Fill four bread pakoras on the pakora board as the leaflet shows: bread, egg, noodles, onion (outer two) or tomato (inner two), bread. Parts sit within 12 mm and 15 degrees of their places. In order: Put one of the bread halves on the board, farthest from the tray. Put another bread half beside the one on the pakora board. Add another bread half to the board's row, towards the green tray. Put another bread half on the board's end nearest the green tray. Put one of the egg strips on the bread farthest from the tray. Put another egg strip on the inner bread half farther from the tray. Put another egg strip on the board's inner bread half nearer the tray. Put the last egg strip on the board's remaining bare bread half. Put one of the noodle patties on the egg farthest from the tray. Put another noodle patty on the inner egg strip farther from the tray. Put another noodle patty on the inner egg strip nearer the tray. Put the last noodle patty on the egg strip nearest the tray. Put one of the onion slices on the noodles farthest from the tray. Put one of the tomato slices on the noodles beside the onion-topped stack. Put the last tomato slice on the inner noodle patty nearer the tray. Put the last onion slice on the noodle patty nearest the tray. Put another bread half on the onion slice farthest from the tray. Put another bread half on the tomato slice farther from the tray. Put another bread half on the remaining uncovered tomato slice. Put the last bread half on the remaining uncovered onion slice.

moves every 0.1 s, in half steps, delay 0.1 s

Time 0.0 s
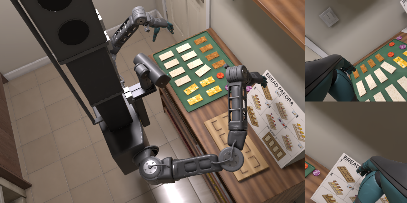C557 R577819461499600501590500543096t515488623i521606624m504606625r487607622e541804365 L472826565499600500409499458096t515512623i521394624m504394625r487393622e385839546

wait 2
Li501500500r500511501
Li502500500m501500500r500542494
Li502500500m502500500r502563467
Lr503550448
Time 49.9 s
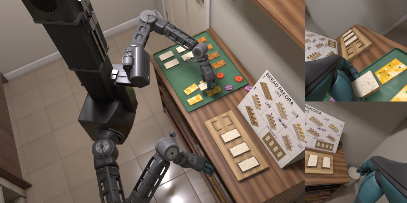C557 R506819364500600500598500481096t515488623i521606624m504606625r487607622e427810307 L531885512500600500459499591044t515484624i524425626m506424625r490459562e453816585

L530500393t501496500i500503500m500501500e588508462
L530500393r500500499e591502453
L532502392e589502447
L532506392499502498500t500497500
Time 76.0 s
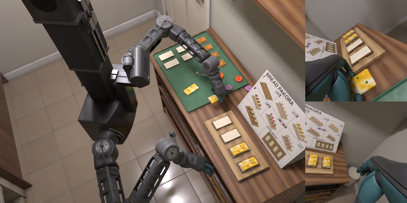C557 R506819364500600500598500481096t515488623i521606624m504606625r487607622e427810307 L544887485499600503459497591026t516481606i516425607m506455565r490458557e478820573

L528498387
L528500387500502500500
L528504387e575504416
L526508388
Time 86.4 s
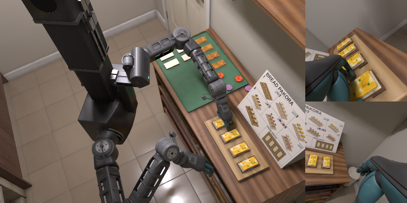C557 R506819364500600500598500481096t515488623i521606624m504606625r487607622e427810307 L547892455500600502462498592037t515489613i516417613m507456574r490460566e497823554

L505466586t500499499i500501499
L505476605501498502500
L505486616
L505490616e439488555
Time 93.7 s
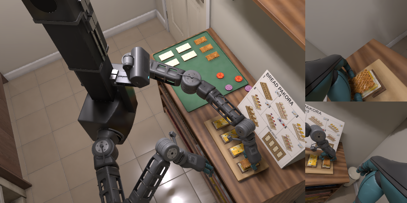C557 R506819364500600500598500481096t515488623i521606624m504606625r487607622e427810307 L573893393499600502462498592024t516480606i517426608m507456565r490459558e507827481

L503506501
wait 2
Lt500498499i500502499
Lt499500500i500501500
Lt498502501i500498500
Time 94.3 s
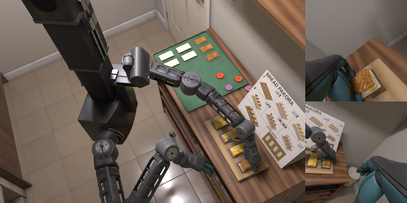C557 R506819364500600500598500481096t515488623i521606624m504606625r487607622e427810307 L574894393500600502461498592024t516480606i517426608m507456565r490459558e506829479

Lt500505502i500496500
Lt499506505i499493505m500500502r500501502
Lt500505504i499494504m500500506r500501505
Li499497503m500500506r500501506
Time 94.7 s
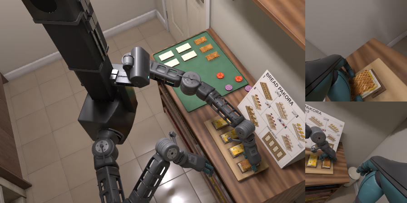C557 R506819364500600500598500481096t515488623i521606624m504606625r487607622e427810307 L574894393500600502461498592033t515486610i516420611m507456566r490459559e506829479

Lt500501500m500500506r500500505
L500498500r500500503
Li500501500m500500503r500500502
L500490500
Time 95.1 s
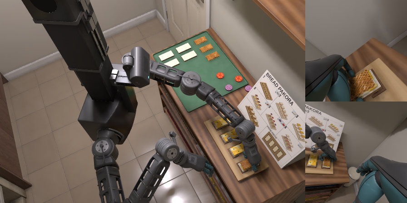C557 R506819364500600500598500481096t515488623i521606624m504606625r487607622e427810307 L574894393500600502461498592035t515488611i515418612m507456573r490460565e506828479

L500478500
L499466515
L494462541
L490466574t500501501i500499501e531468606
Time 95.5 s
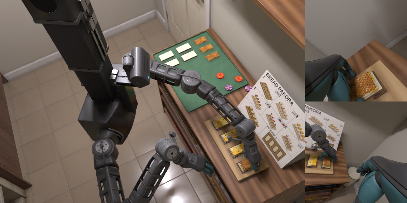C557 R506819364500600500598500481096t515488623i521606624m504606625r487607622e427810307 L573889394500600502461498592035t515488611i515419612m507456574r490460566e509825486

L484476598e523468628
L482484611e515474629
Re498496501 L481490614e499482629
L482492616e490488621
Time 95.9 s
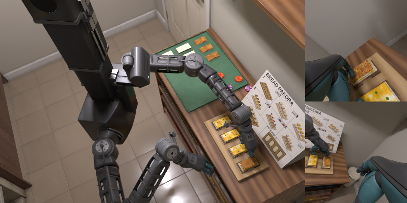C557 R506819364500600501598500481096t515488623i521606624m504606625r487607622e427810307 L571884411500600502461498592036t515489612i515418613m507456574r490460566e512820506

L482492616e482488616
L482496616501498502500e476494607
L482498616e469496604
L483496613e465494594
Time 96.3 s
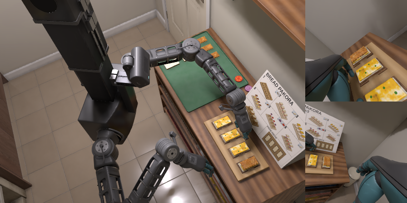C557 R506819364500600501598500481096t515488623i521606624m504606625r487607622e427809307 L567883437500600502460498592036t515489612i515418613m507456574r490460566e507818535

L483500613e459498590
L483498613e452500589
L482500616e448502584
L484500615e444498579
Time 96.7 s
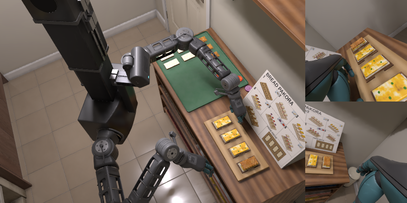C557 R506819364500600501598500481096t515488623i521606624m504606625r487607622e427809307 L564882458500600502460498592036t515489612i515418613m507456574r490460566e501818549

L484500615501498502500
L483502613
L483504613
L483504613
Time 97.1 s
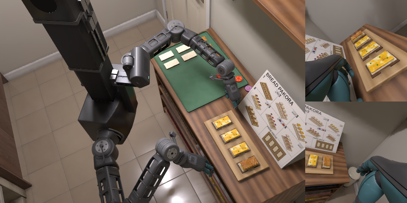C557 R506819364500600501598500481096t515488623i521606624m504606625r487607622e427809307 L560882481500600502460498591036t515489612i515418613m507456574r490460566e489818564

L483502613
L484504615500498500500
L484504615
L484506615
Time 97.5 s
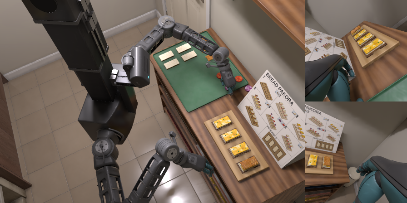C557 R506819364500600501598500481096t515488623i521606624m504606625r487607622e427809307 L557883504500600502459498591036t515489612i515418613m507456574r490460566e476818575

L483506613
L483508613
L483508613
L484512615501498502500
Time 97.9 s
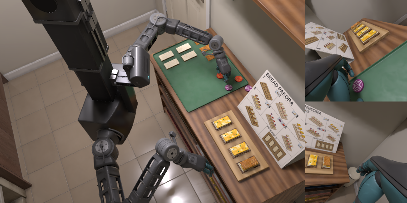C557 R506819364500600501598500481096t515488623i521606624m504606625r487607622e427809307 L553884531500600502459498591036t515489612i515418613m507456574r490460566e462817582

L484512615
L483514613
L483514613
L485520613
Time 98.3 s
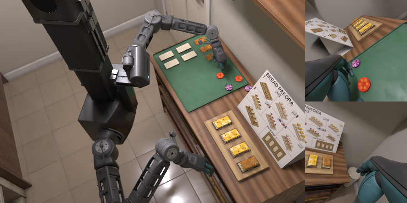C557 R506819364500600501598500481096t515488623i521606624m504606625r487607622e427809307 L549887554499600502458498591036t515489612i515418613m507456574r490460566e456816584

L484522611500498500500
L484528600
L487532584
L491536557
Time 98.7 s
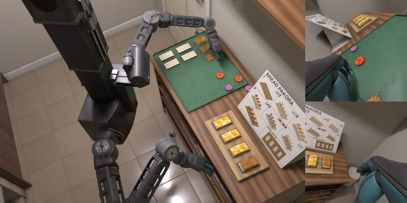C557 R506819364500600501598500481096t515488623i521606624m504606625r487607622e427809307 L546891575499600501457499590036t515489612i515418613m507456574r490460566e456817585

L496532529
L500522511
L501510502
hold
